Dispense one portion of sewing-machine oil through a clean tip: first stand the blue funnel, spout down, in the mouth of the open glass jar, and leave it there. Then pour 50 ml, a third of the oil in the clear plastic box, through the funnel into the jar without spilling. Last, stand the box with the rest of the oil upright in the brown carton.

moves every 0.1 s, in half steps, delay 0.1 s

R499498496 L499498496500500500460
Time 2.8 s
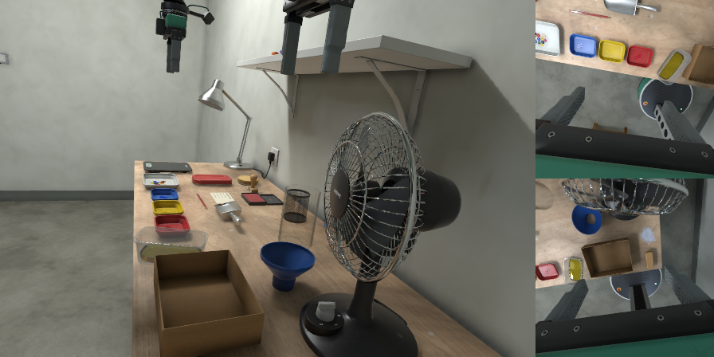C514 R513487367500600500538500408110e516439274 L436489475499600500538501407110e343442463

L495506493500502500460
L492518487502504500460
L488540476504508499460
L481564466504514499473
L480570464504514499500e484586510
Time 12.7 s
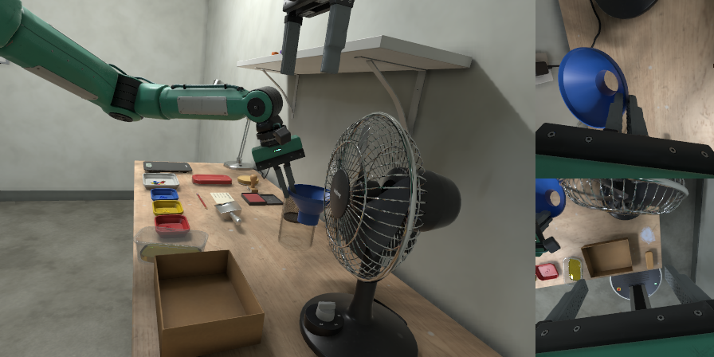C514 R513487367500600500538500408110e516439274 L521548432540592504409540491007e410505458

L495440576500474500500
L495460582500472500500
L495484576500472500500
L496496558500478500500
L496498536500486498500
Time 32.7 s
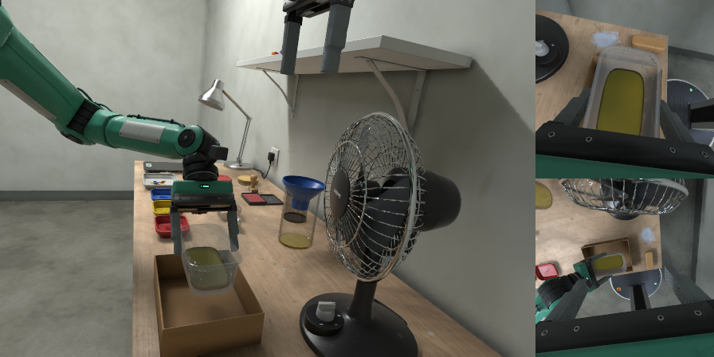C514 R513487367500600500538500408110e516439274 L483568378526574438408500462090e385526454

L498554500
L500550498
L500542498e505510493
L498532498
L498518500
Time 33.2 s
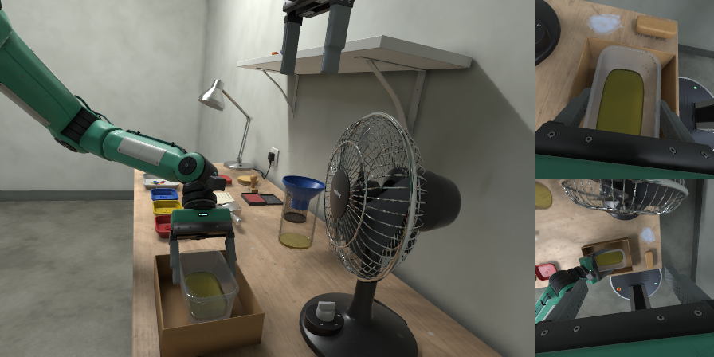C514 R513487367500600500538500408110e516439274 L483583378526574438408500462090e385531450

L496510497
L498502498
hold
hold
L500498498500500500516
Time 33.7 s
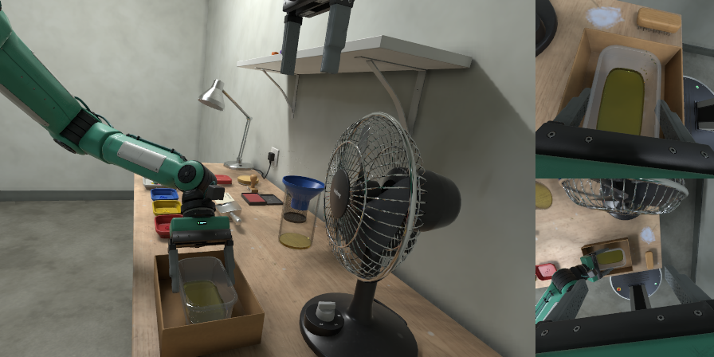C514 R513487367500600500538500408110e516439274 L483586379526574438408500462090e385531450

hold
hold
hold
hold
hold
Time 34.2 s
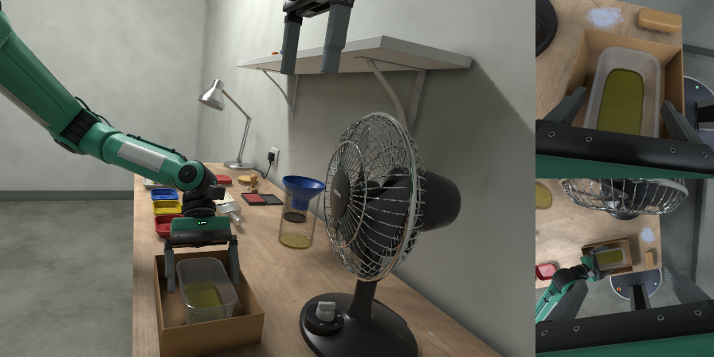C514 R513487367500600500538500408110e516439274 L483586379526574438408500462106e385531450

L498492500
L495482505
L491466515
L486446524
L485432530
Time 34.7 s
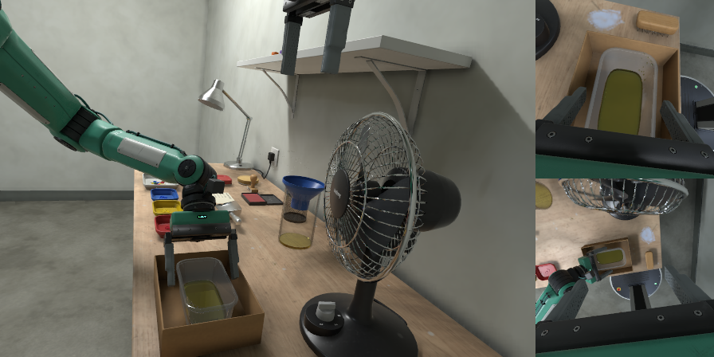C514 R513487367500600500538500408110e516439274 L482582381526574438408500462106e383529452

L485424532
L485428530
L487436528
L489450520
L492466511
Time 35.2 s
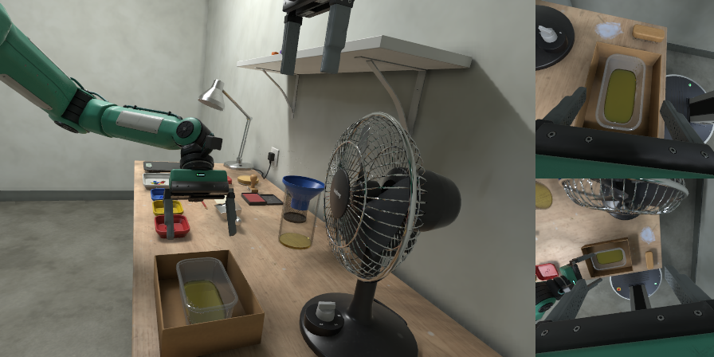C514 R513487367500600500538500408110e516439274 L478563390526574438408500462106e378519459

L495482505
hold
hold
hold
hold
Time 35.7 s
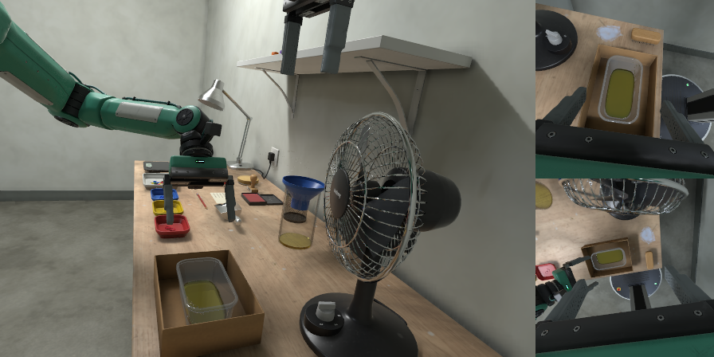C514 R513487367500600500538500408110e516439274 L477559392526574438408500462106e377517460

hold
hold
hold
hold
hold
